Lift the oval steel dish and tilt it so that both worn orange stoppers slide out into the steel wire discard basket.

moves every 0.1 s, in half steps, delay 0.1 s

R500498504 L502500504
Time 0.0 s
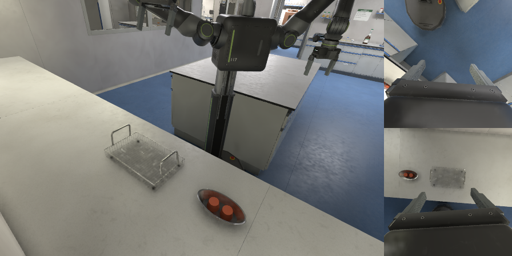C534 R467525434481592467411497545110e438495511 L662568486500600500599500516110e683463536

R500504504e502502500 L502504504
R500516506e500518498 L502516504e498516496
R500530504e500532500 L502530502e498530498
R500544504e494554492 L500544502e498538492
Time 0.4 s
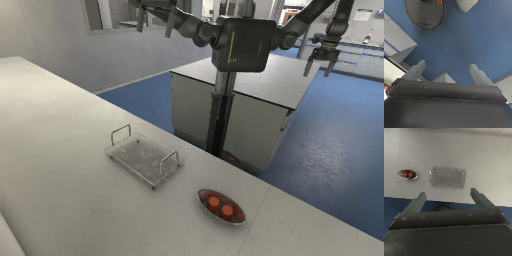C534 R467529434481592467411498545110e438499510 L662572486500600500599500516110e683466535

R500552504e483586475 L500554502e495540484
R500548504e491568484 L500548502e498540490
R498542504e498546496 L500540502e498540498
R498538508e500538502 L502538506e500540500
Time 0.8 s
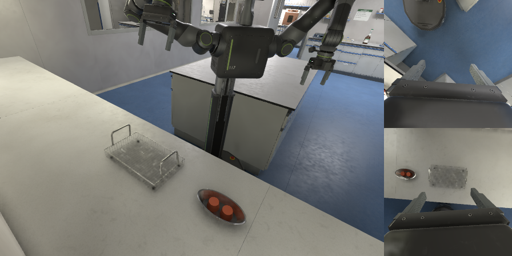C534 R467540434481592467411498545110e436514507 L662583486500600500599500516110e682476534

R500538508e502534504 L502538506e500540500
R500538506e502534504 L502540504e498540498
R500538504e506524510 L502538502e498540500
R500528502e517496523 L502526502e500540510
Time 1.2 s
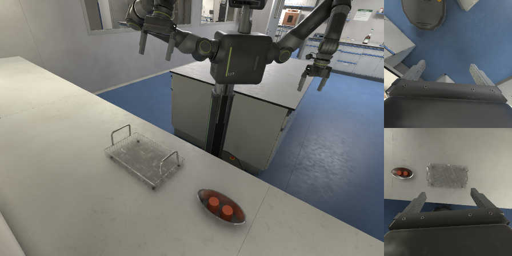C534 R467548434481592467411498545110e437521509 L662591486500600500599500516110e682485534

R500512504e513490518 L502510502e500522508
L502502504
hold
hold
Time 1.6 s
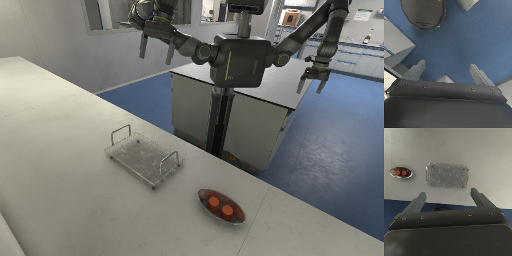C534 R467550435481592467411497545110e438520511 L662593486500600500599500516110e682488536

hold
R502502500498500502500
R504504498494500504500
R508510492490498506500
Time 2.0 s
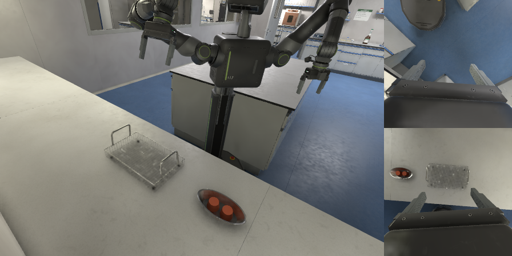C534 R467550434479591465411497545110e438520511 L662593486500600500599500516110e682487535

R509516480486496510500
R509524470480498515500
R513530466477496517500
R517536459473492517500
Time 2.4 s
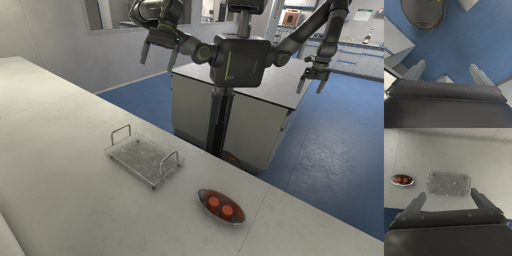C534 R469556427471583453410494543110e441515511 L662593486500600500599500516110e682487535

R518542453471488517500
R522548451471484517500
R526554451472482515500
R528560451474476511500
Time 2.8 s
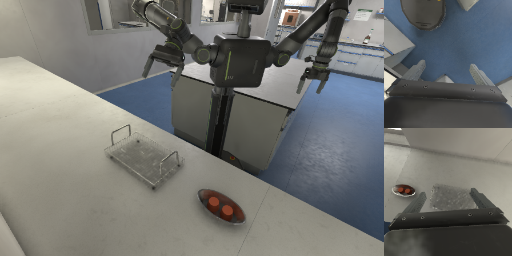C534 R473567416468567434407490535110e449505506 L662593486500600500599500516110e682487535

R528564451478470509500
R524566455482468505500
R523564461484466501500
R519560467488464496500
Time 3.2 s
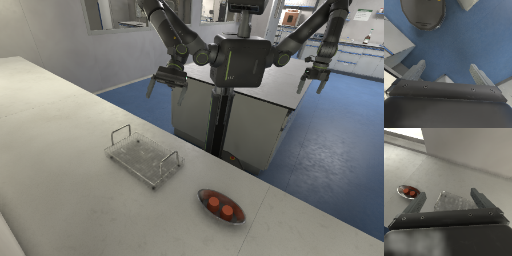C534 R479581405483556419402490514110e454504494 L662593486500600500599500516110e682488536

R513554476490464496500
R507546482492464494500
R504538490494464494500
R498530498494464494500
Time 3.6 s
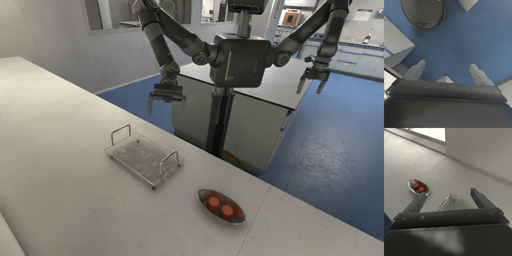C534 R481592400508551414401494487110e448513491 L662593486500600500599500516110e682488536

R494524504496464494500
R490518510498464494500
R490512514496464494500
R492510514496464496500
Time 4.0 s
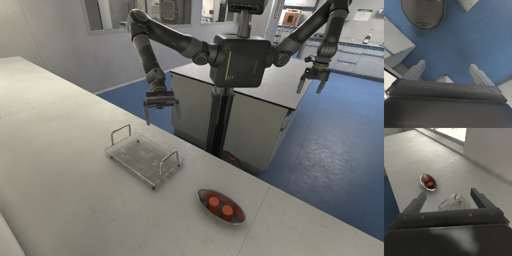C534 R480597401533548419408497461110e436531502 L662593486500600500599500516110e682488536

R498512514498464498500e460620545
R510516506498464498500e471656533
R518522493500466500500
R533528475500468500500
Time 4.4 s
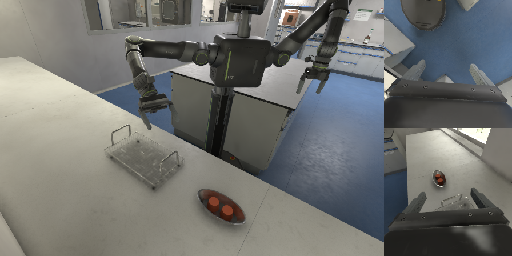C534 R481601401554546430422498438110e429563508 L662593486500600500599500516110e682488536

R551532456502472502500
R564536442504476506500
R570534436504482508500
R572534436506486506500
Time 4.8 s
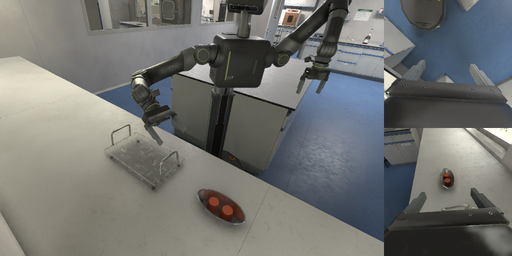C534 R493609388565550442435497424110e443597490 L662593486500600500599500516110e682488536

R570534438506490506500
R570536438504494506500
R570540438504496506500
R568548440506496506500
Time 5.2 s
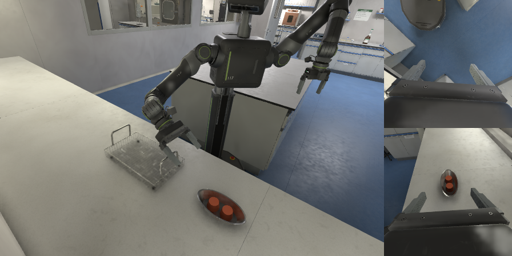C534 R509618374566555449440498420110e464610471 L662593486500600500599500516110e682488536

R564554444506498506500 L502500504
R560556450504498504500
R555554456502500504500
R545548462502500504500
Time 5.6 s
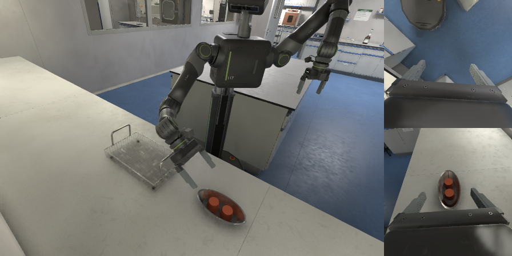C534 R523631362566559452441500419110e482613460 L662593486500600500599500516110e683488536

R535538471502500504500
R525526481
R516516491502502502500
R506506498
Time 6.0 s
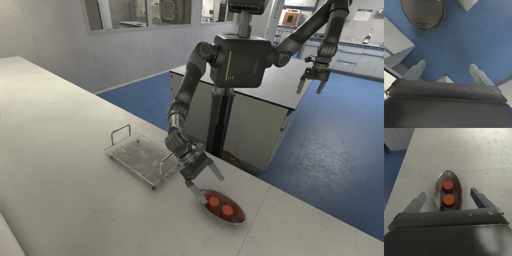C534 R529638356564561454441500419110e490613455 L662593486500600500599500516110e683488536

hold
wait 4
R498496504
hold
hold
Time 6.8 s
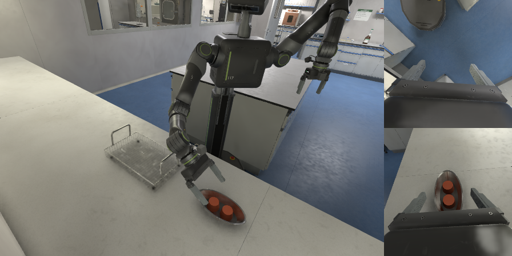C534 R529638356564561453441500419110e490613455 L662593486500600500599500516110e683488536

hold
R504502500
R508506498
R514512494
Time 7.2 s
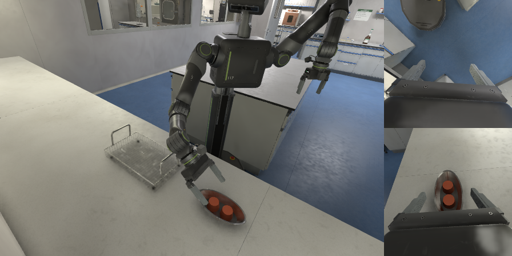C534 R530639356564561453441500419110e491613455 L662593486500600500599500516110e683488536

R518520489
R522528487
R524536487
R522536487
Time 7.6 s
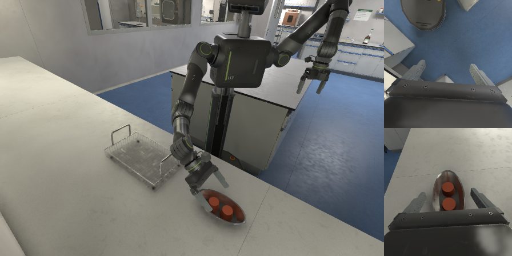C534 R534645353564561454441500419110e497612452 L662593486500600500599500516110e683488536

R518532489
R514526492
R512522496
R508516498
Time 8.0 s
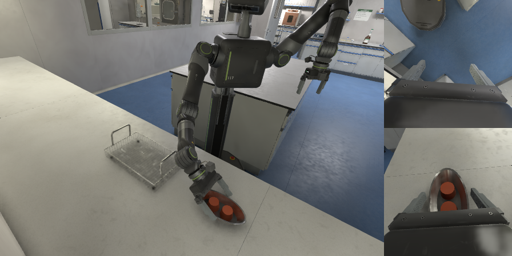C534 R538652350564561454441500419110e502609449 L662593486500600500599500516110e683488536

R506508498
R502502500
R500500504
hold
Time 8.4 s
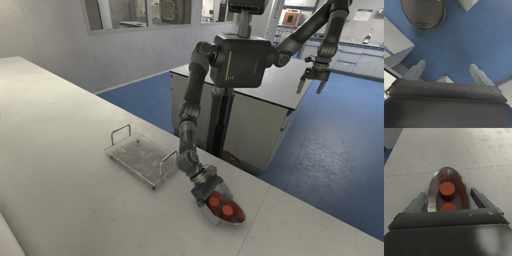C534 R539653350564561453441500419110e503609448 L662593486500600500599500516110e683488536

R500498504500498500470
hold
hold
hold
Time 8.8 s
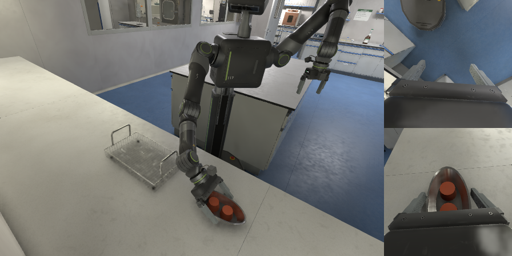C534 R539654350565561454442500419110e503608448 L662593486500600500599500516110e683488536

hold
hold
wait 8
R496490504
R492482504
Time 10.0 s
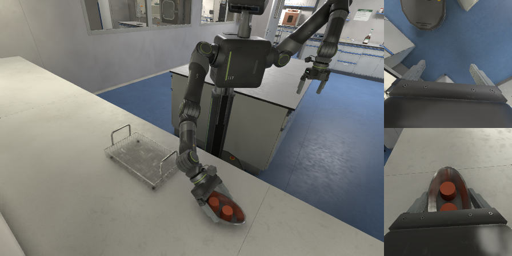C534 R539654350564561454442500419097e503608448 L662593486500600500599500516110e683488536

R486472504498500498500
R478462505
R466450505
R458438505500502500500
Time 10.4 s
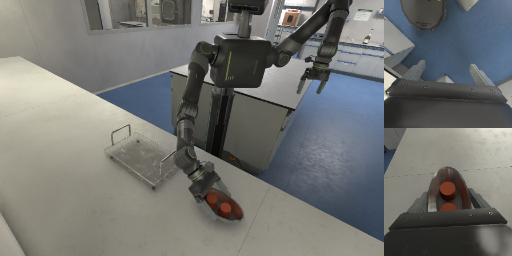C534 R535647350565560454442500419097e498608449 L662593486500600500599500516110e683488536

R446432508500504498500
R438430512500504498500
R431430518500506500500
R427432521500506500500
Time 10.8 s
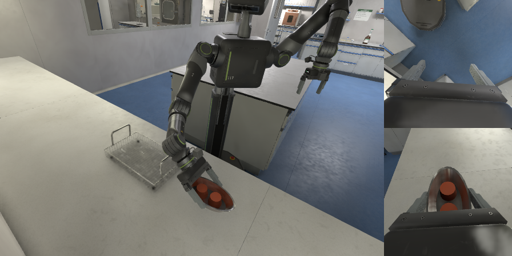C534 R522633351564560452439501420097e487607452 L662593486500600500599500516110e683488536

R423436525500506500500
R423440527500508500500
R421444533498510500500
R419450537498510502500
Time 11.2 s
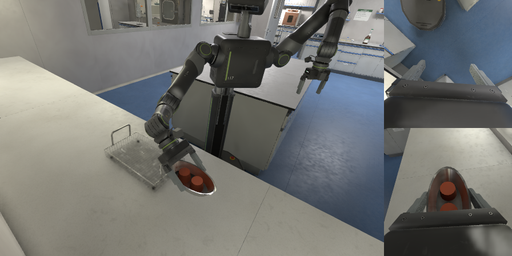C534 R505620357560561448435500424097e472603458 L662593486500600500599500516110e683488536

R417458541498508508500
R419466541496506512500
R429476538494506514500
R439484534493504516500
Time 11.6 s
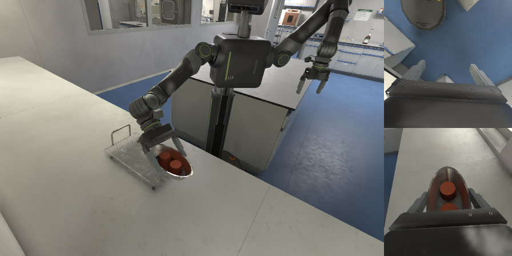C534 R487612365553563443430494429097e458598468 L662593486500600500599500516110e683488536

R453492530494504514500
R465494523496502512500
R480496515
hold
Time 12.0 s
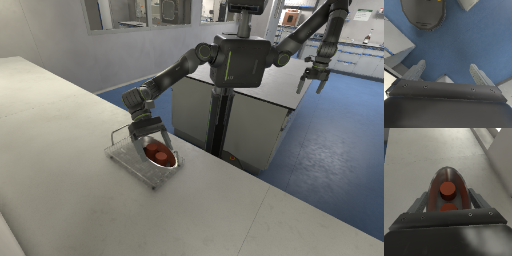C534 R477610370545566440430485431097e451596474 L662593486500600500599500516110e683488536

hold
hold
hold
hold
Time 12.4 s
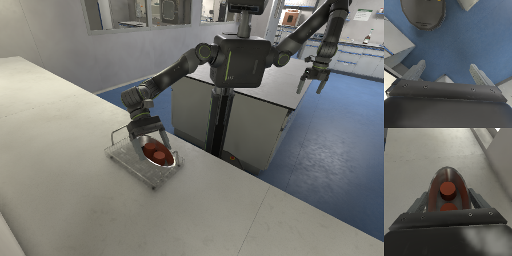C534 R477610370545566440430485430097e451596474 L662593486500600500599500516110e683488536

R504496502
hold
hold
R502496504
R502496504498500502500
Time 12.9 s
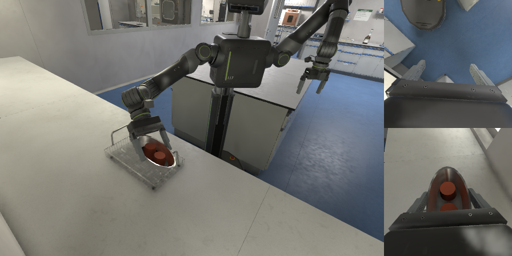C534 R477610370545566440430485430097e452596474 L662593486500600500599500516110e683488536

R500496504
R494498502498500504500
R486498504498502508500
R474498513496502512500
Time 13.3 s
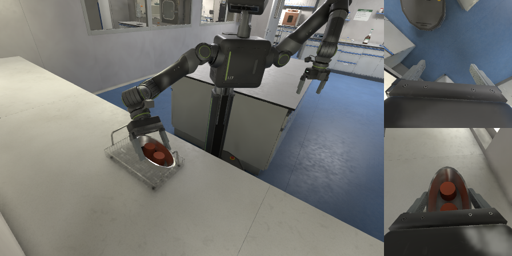C534 R476611370542567439430481431097e451596474 L662593486500600500599500516110e683488536

R465500523495500516500
R453502532491500522500
R447506536489500528500
R447510538489498532500
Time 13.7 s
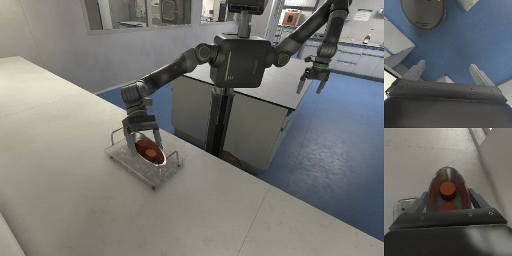C534 R466612376531569435434466433097e444593483 L662593486500600500599500516110e683488536

R451516538489496532500
R457518535489494532500
R463520533489492534500
R469522533487492534500
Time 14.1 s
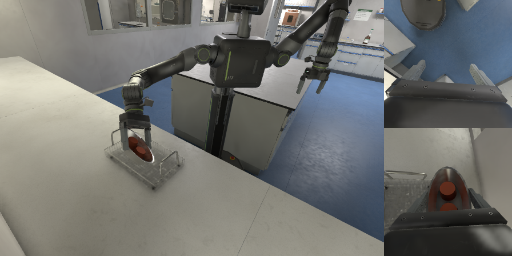C534 R456617383516569430449445434097e438589494 L662593486500600500599500516110e683488536

R475522531487490532500
R481522529487488530500
R487524526487486530500
R491524526485484531500
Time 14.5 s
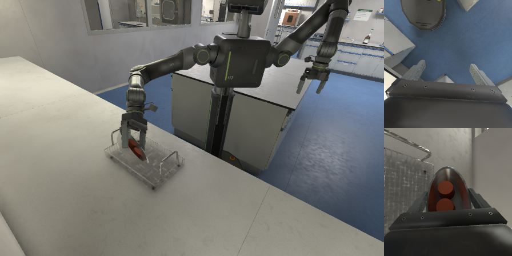C534 R451623389506564424471428437097e435587503 L662593486500600500599500516110e683488536

R495522524485484529500
R501518520485484527500
R503516516485484525500
R504514514485484525500
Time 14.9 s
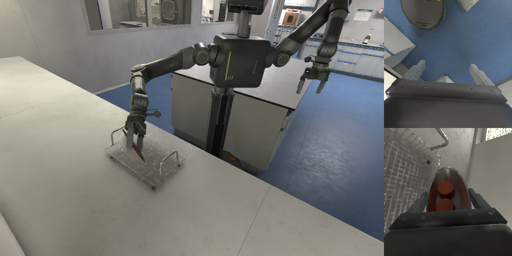C534 R450628393504556417494417444097e434589510 L662593486500600500599500516110e683488536

R506512514485486525500
R508508510485486523500
R508506508487486520500
R508504508487488518500
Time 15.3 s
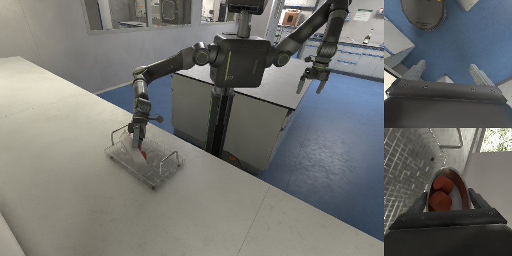C534 R452631395504547412515413454097e436594514 L662593486500600500599500516110e683488536

R510502508487488516500
R510500506487488516500
R510498504487488518500
R510498504487490516500
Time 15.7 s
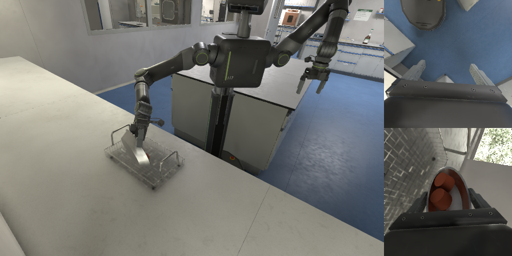C534 R453631395507539408531412465097e437597517 L662593486500600500599500516110e683488536

R510498506485490517500
R512496504485490517500
R512494504487490516500
R514492504487490516500
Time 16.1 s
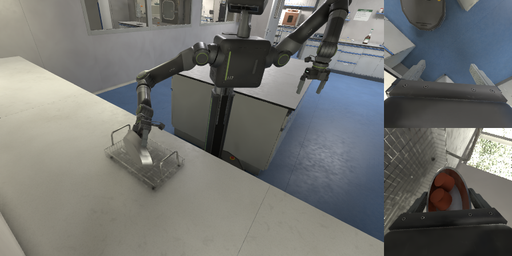C534 R456631396510530405544413477097e439601519 L662593486500600500599500516110e683488536

R514494504485490517500
R512494504486490514500
R510494502488492512500
R508496502492494510500
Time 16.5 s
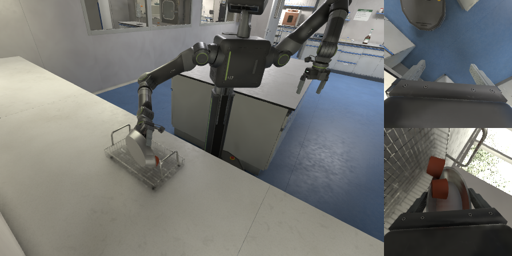C534 R458631395514522403555417489097e441604520 L662593486500600500599500516110e682488536

R506498504494496506500
hold
hold
hold
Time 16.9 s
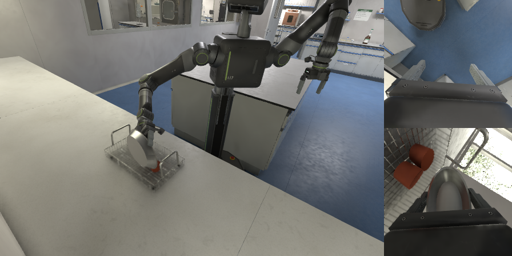C534 R458631395515520403557418492097e441605520 L662593486500600500599500516110e682488536

hold
hold
R502494504500500502500
hold
hold
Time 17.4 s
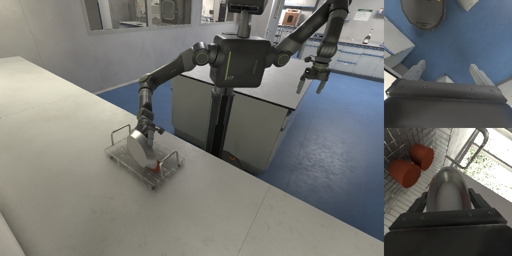C534 R458631395515520403558419492097e441605520 L662593486500600500599500516110e682488536

hold
R500494504500502498500
R498492502502504494500
R498488498504506492500
R496486496508508488500
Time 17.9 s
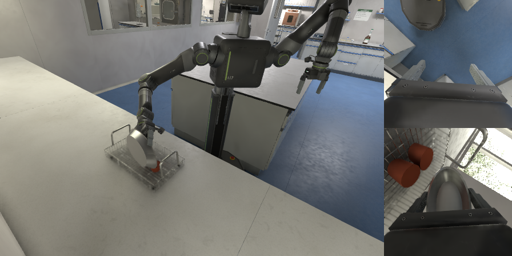C534 R458630395514522403555417490097e441604519 L662593486500600500599500516110e682488536

R492482492509512482500
R492478490511514476500
R492476486515514473500
R493476484515516471500
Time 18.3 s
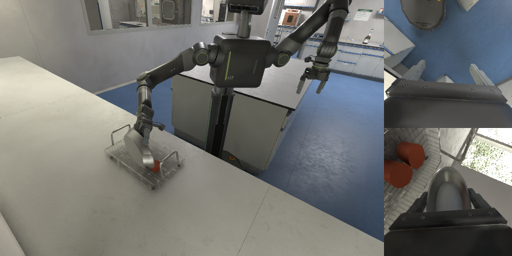C534 R456627392509528404540411478097e438599516 L662593486500600500599500516110e682488536

R493476484515516471500
R495476482515516471500
R497476482515514471500
R497476484515514471500
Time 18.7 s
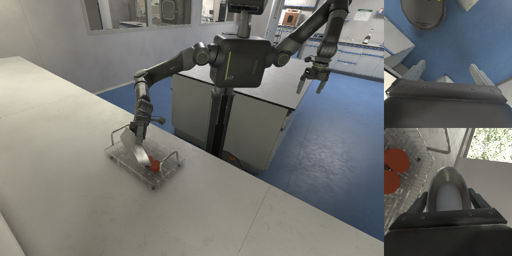C534 R455622388505538408516408463097e437595510 L662593486500600500599500516110e682488536

R499476484515514471500
R503478484517514469500
R507478484517512469500
R511478482515512471500
